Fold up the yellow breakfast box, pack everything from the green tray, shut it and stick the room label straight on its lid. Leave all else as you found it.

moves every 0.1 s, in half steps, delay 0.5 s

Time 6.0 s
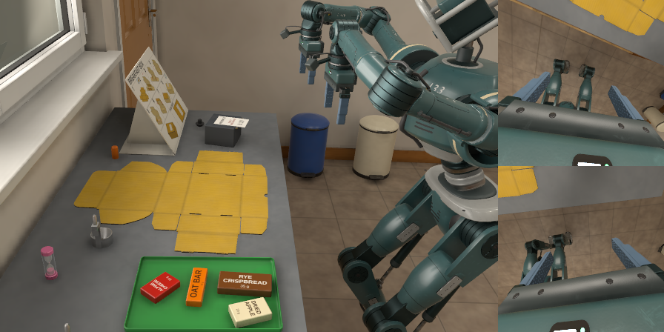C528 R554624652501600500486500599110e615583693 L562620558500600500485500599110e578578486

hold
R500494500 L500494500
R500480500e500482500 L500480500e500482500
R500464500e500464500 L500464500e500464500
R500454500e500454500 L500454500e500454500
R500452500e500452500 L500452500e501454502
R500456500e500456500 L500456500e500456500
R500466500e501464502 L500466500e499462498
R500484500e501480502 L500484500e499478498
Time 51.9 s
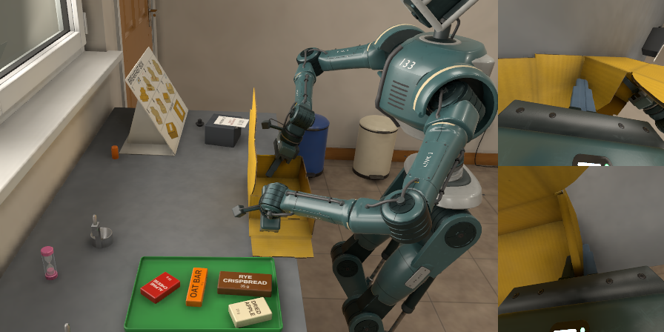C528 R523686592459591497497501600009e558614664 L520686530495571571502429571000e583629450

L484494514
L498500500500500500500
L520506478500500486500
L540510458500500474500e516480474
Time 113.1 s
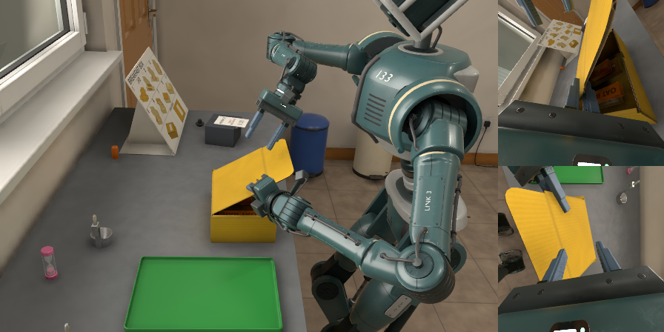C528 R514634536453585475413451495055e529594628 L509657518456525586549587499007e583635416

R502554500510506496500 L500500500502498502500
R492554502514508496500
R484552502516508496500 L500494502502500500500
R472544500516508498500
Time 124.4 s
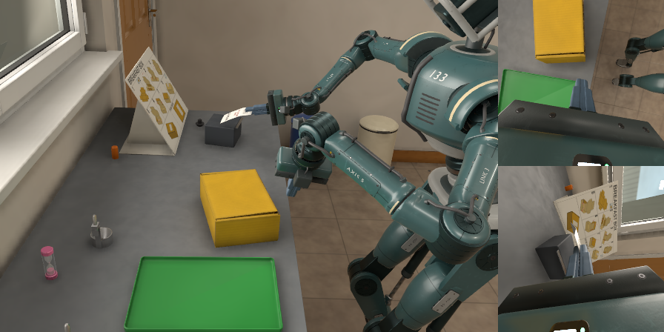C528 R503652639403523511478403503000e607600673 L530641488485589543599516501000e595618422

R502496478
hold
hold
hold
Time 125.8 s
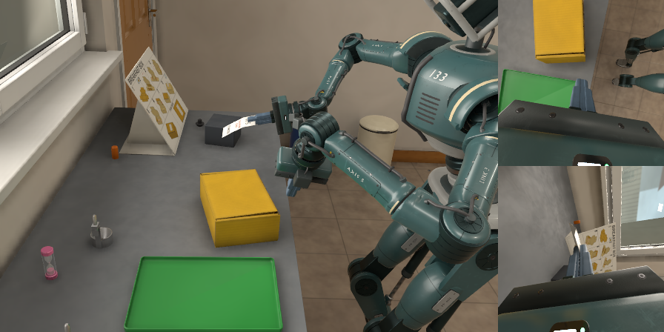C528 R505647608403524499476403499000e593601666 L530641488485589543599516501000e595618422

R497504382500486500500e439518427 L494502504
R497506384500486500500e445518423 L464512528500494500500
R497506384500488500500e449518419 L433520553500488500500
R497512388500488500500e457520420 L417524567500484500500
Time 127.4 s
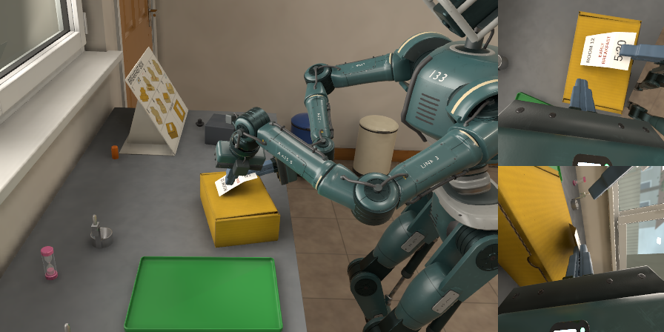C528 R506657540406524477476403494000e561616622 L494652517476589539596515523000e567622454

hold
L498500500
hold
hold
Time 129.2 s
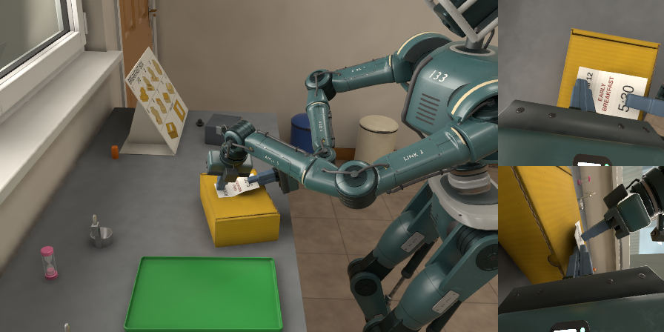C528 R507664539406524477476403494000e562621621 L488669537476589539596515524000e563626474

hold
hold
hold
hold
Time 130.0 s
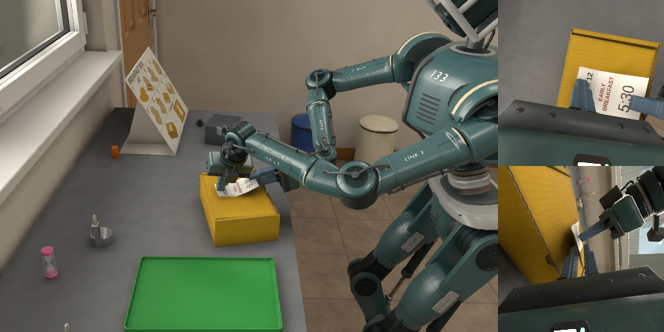C528 R508663539406524477476403494012e562620621 L488669537475589539596516524000e563626474

hold
hold
R526496506e500494506
R554490515500500500513 L498510498
R568478531 L500494498
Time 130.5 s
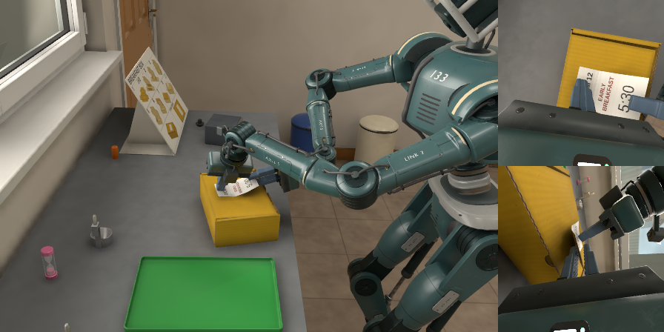C528 R507663539406524477477403494012e562620621 L488669537475589539596516524000e563626474

R572470545500502500527 L506478500
R573460555e517486554 L534472508
R571460553498500500500e517482550 L560484515
R544474532e514490532 L548518511
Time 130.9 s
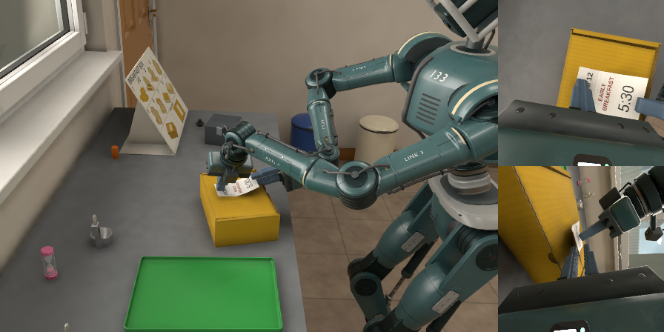C528 R511662540406524477477403494012e562620621 L488669537476589539596516524000e563626474

R514492510 L522542504
L504534500
L502510500
L502494500
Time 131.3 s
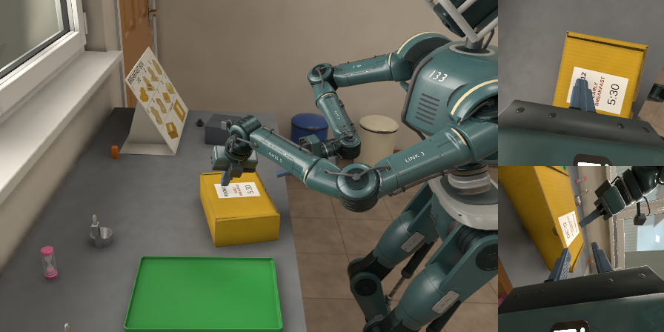C528 R525656548406524477476403494040e565618631 L491665538476589539596516524000e564626472

L508478502
L536472508e502496480
L560486515
L548520511
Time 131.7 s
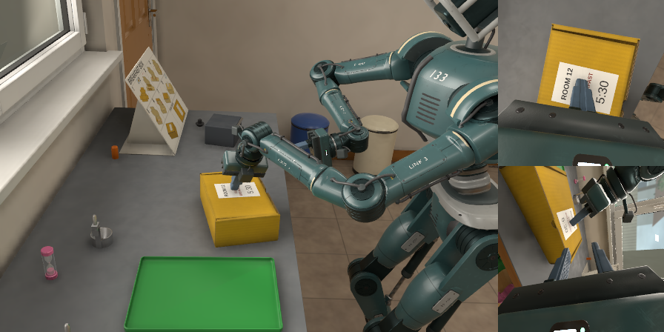C528 R531653552406524477477403495040e567617635 L497669539475588539596516524000e567630468

L520542506
L504534502
hold
hold
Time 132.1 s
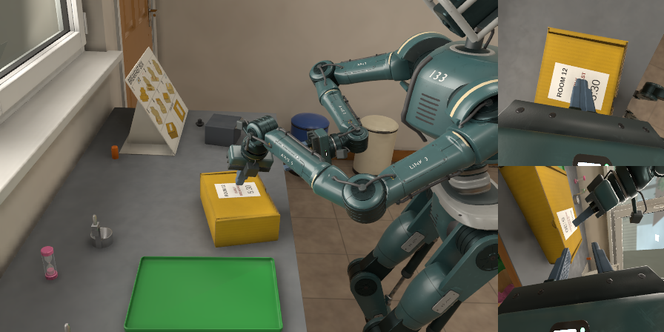C528 R531653552406524477477403495040e567617635 L503665541476589539596516524000e567630467

L504482498
L506452490500500498511
L514434464
L529442434500502500521
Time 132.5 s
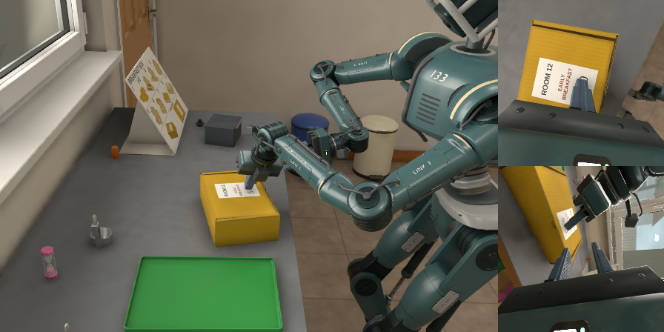C528 R531653552406524477477403495040e567617635 L507669542475588539596517524000e569633464

L539452414
L543456404500500500517
L543458402
L545460402500500498518
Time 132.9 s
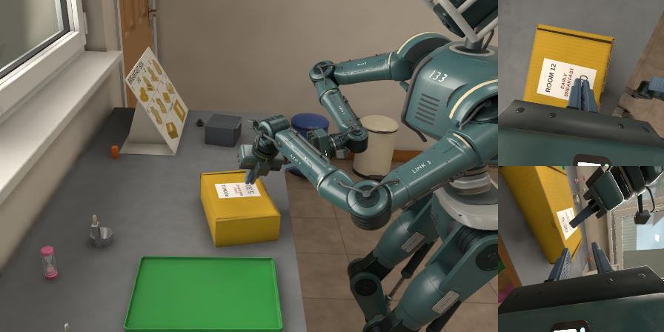C528 R531653552406524477476403495040e567617635 L508663540476589539596516524007e569631463

L545460402
L541460410
L525476444
L508492482
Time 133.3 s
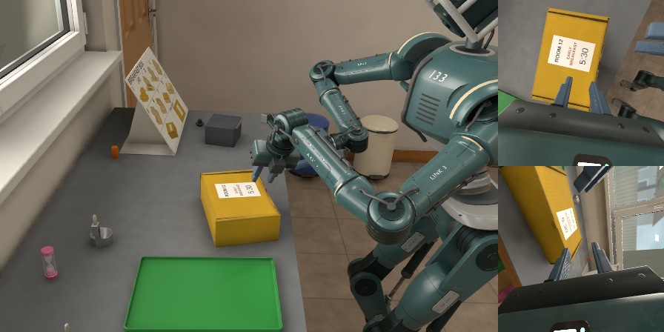C528 R531653552406524477477403495040e567617635 L516652521475589539596516524036e575628447

L500500500
hold
hold
hold
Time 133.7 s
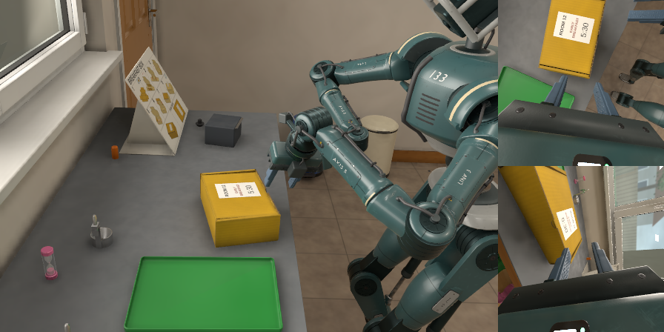C528 R531653552406524477477403495040e567617635 L525644502475589539596516525050e586623431

hold
hold
hold
hold
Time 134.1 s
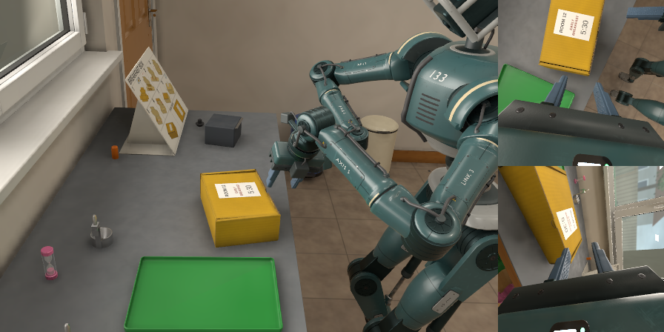C528 R531653552406524477477403495040e567617635 L526643501476589539596515524050e587623429

hold
hold
hold
hold
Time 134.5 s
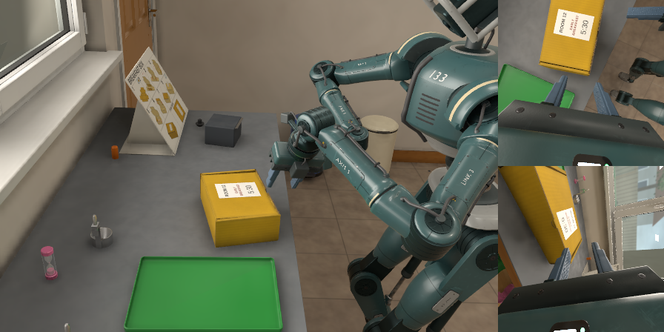C528 R531653552406524477477403495040e567617635 L526643501476589539596515524050e587623429

hold
hold
hold
hold
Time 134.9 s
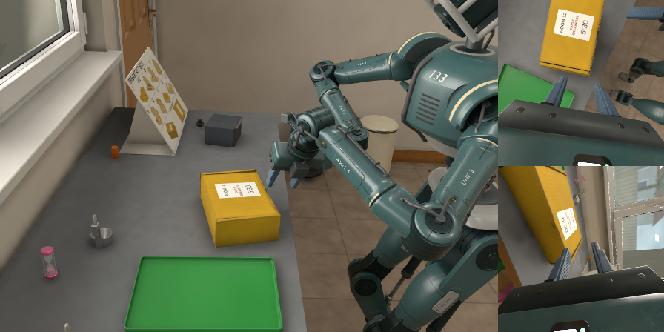C528 R531653552406524477477403495040e567617635 L526643501476589539596515524050e587623429

done
